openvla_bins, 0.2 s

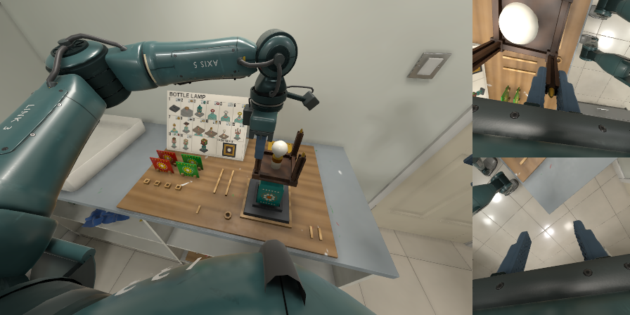R 425 23 273, -1 73 68, 64 -52 56, 63. L 60 -17 399, -1 73 68, -24 66 -71, 15. Base. Head 12 43. Camera 567, 0 -73 -68

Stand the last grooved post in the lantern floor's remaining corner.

128 128 128 128 128 128 145 128 131 130 128 128 128 1 128 128 128 128 128
